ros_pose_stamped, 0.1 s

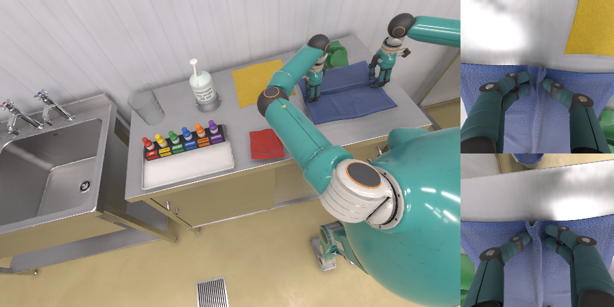R 532 -172 919, 0 1 -100, -100 6 0, 22, tips 0 -19 146, 12 20 146, -12 19 147. L 544 96 918, -1 0 -100, 100 -5 -1, 19, tips 0 17 146, 12 -19 146, -12 -19 146. Base. Camera -108 434 1665, 53 6 -85, -18 -97 -18
right_pose: {position: {x: 0.5318, y: -0.1717, z: 0.9188}, orientation: {x: -0.687, y: 0.727, z: 0.003, w: 0.004}}
right_gripper: {position: 0.0222}
right_thumb: {thumb_x: 0.0000, thumb_y: -0.0194, thumb_z: 0.1456}
right_index: {index_x: 0.0115, index_y: 0.0204, index_z: 0.1463}
right_middle: {middle_x: -0.0115, middle_y: 0.0194, middle_z: 0.1466}
left_pose: {position: {x: 0.5436, y: 0.0965, z: 0.9185}, orientation: {x: -0.724, y: -0.690, z: 0.003, w: 0.002}}
left_gripper: {position: 0.0192}
left_thumb: {thumb_x: 0.0000, thumb_y: 0.0175, thumb_z: 0.1455}
left_index: {index_x: 0.0115, index_y: -0.0189, index_z: 0.1463}
left_middle: {middle_x: -0.0115, middle_y: -0.0187, middle_z: 0.1465}
base: {forward: 0.0000, left: 0.0000, turn_left: 0.000}

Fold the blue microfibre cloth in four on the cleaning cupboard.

right_pose: {position: {x: 0.5321, y: -0.1725, z: 0.9151}, orientation: {x: -0.687, y: 0.727, z: 0.003, w: 0.003}}
right_gripper: {position: 0.0127}
right_thumb: {thumb_x: 0.0000, thumb_y: -0.0145, thumb_z: 0.1457}
right_index: {index_x: 0.0115, index_y: 0.0170, index_z: 0.1464}
right_middle: {middle_x: -0.0115, middle_y: 0.0143, middle_z: 0.1466}
left_pose: {position: {x: 0.5439, y: 0.0973, z: 0.9142}, orientation: {x: -0.724, y: -0.690, z: 0.003, w: 0.003}}
left_gripper: {position: 0.0116}
left_thumb: {thumb_x: 0.0000, thumb_y: 0.0125, thumb_z: 0.1455}
left_index: {index_x: 0.0115, index_y: -0.0145, index_z: 0.1463}
left_middle: {middle_x: -0.0115, middle_y: -0.0142, middle_z: 0.1464}
base: {forward: 0.0000, left: 0.0002, turn_left: 0.000}
